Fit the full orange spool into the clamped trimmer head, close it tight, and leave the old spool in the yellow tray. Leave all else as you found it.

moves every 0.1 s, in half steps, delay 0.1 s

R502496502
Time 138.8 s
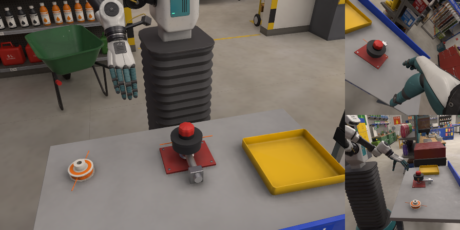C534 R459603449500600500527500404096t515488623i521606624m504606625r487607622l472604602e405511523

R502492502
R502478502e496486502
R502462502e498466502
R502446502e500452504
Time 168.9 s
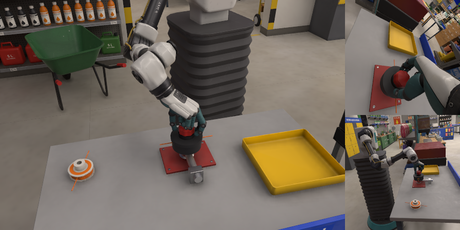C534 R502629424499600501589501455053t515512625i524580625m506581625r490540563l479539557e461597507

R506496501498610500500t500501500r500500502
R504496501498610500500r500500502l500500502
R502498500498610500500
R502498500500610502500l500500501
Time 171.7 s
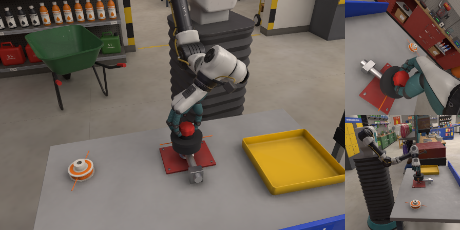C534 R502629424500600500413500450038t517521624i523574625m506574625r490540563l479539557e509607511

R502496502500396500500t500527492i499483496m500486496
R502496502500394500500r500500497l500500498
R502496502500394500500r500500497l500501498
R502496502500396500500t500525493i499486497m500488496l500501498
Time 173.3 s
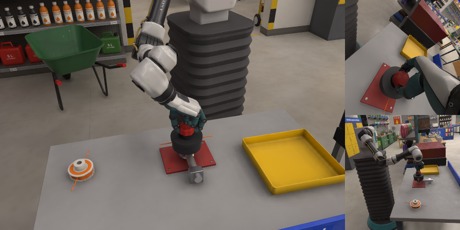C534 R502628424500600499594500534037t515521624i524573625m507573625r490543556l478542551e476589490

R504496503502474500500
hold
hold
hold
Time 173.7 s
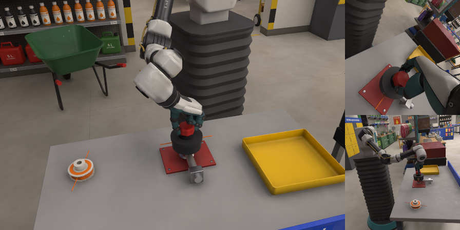C534 R502628424500600500590499544037t515520624i524573625m507573625r490543556l478542551e480588488

R502496502500502500500t500515497i499493499m500493498
R502496502500504500500t501500500i500500501m500499500
R502496502500508502500t500498500i500502500m500502500
R502496502500516502500t500496500i500504500m500504500
R500498502500550500500t500493500i500508500m500508500r500499502l500499501
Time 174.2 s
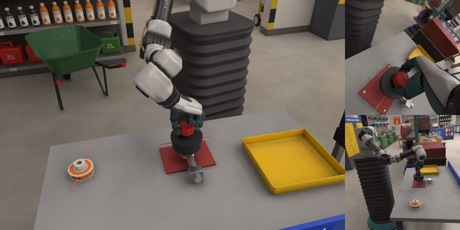C534 R502628423500600500591500541042t516517625i524574626m507575625r490543556l478542551e478588489

R499498504500586500500i500506500m499506500r500500504l500499503
R499498506500608500500t500497500m499503500r500499504l500499503
R501496504498612500500r500497504l501499505
R502496502498612500500t500501500r500498504l500500503
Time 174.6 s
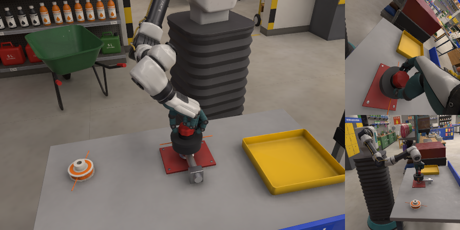C534 R502628424500600501598501482054t515512625i524581626m506581625r490542560l478541554e463595504

R504496503498610500500r500498504l500500503
R506498503498608500500r500500502
R504498501498610500500r500500502
R502498500500612500500r500500502l501500501
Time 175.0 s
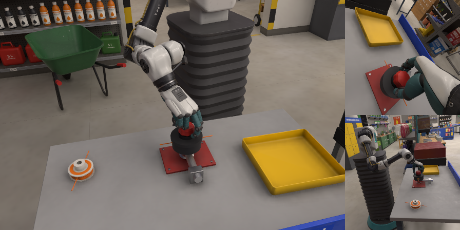C534 R502628424500600500558500418053t515513625i524581626m506581625r490540564l478540558e467604516

R502498500500612502500r500500502
R502496500500610502500
R502498502502610502500l500499501
R502498502502612502500
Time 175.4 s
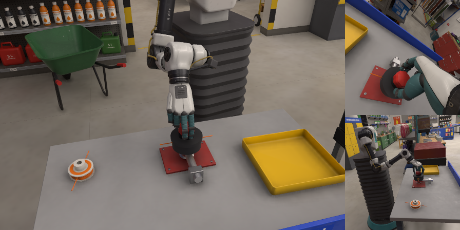C534 R502628424501600500483500402053t515513625i524581626m506581625r490540566l479540558e491611519

R502498502502610502500
R502496500502610502500
R502496500502610502500
R502496502502612502500
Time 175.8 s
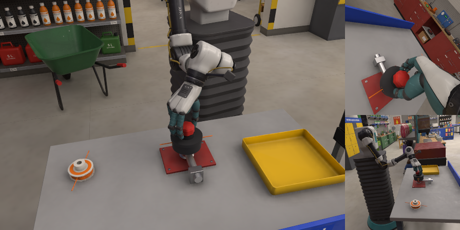C534 R502628424502600500418501443053t515513625i524581626m506581625r490540566l478539559e509607510

R502496502502602502500
R502494502502566502500
hold
hold
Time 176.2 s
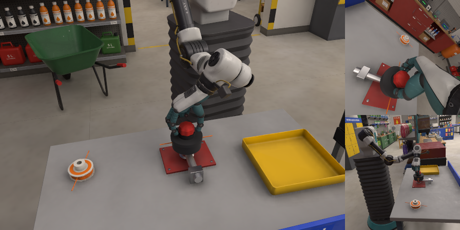C534 R502628423500600500400500498053t515513625i524581626m506581625r490540566l478539559e514600501

R501496504500500500500
hold
hold
Rt500505500i500495500m500495500
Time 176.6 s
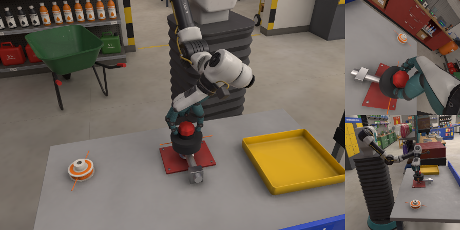C534 R502628424500600500400500498053t515513625i524581626m506581625r490540566l478539559e514600501

R502496502500498500500
Ri500495500m500495500
R502496502498496500500t499504500i500494500m500495500
R502496502498494500500t499504500i500494500m500495500
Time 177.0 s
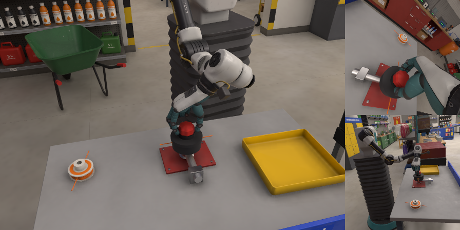C534 R502628424500600500400500497043t516517625i524576626m506576625r490540566l478539559e514600501

R502496502500490500500t500504500i500497500m500498500
R502498502500476500500t501509499i499495499m500496499r500500499
R502498502500460500500t501520495i498490497m500491497r500500497l501500497
R501498504500434500500t502529491i498485496m500487495
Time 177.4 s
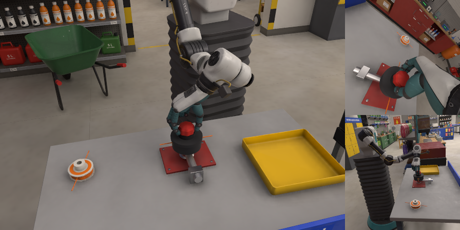C534 R502628424500600500401500485040t516519625i524573626m506574625r490540566l478539559e513602504

R502498502500410500500t502528492r500500497
R502496502498396500500t501529492i498484496m500485495r500500497l501500498
R502496500498392500500t500528492r500500497l501500498
R502496500498394500500r500500497l500500498
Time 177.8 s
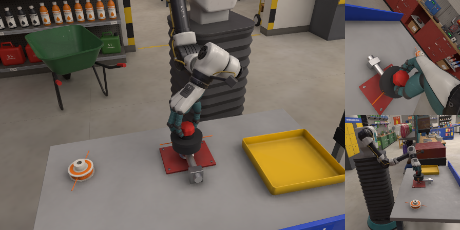C534 R502628424500600500429500429038t517520624i524573625m505573625r490540562l479539556e503610516

R502496500500396500500t500526493i498485497m501487496r500500497l500500498
R502496500500394500500t499529491i498484496m502485495l500500498
R502496500500394500500t500529492r500501498l500501498
R504496501500394498500
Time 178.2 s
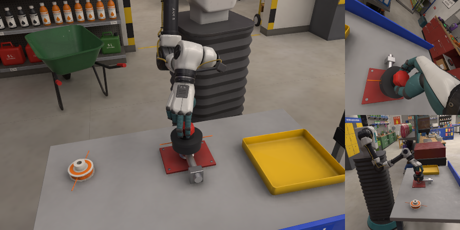C534 R502628424499600500496500400038t516520624i524573625m505573625r491539559l479539553e481610519

R504496503500394498500t499529491l500501499
R504496503500394498500r499501499l500501499
R504496503500394498500
R504496503502394498500
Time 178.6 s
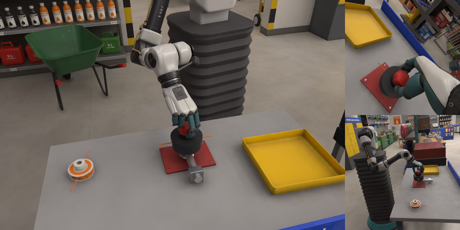C534 R502628424499600500565501424038t515520624i524572625m505573625r490541557l478541552e462600513

R504496501502392498500t501525493i498487497m501487496r500501499l500501499
R504496503502392498500t501527492i498486497m501485495
R504496503500394498500t500529492i498485497r500502499
R504496503500394498500
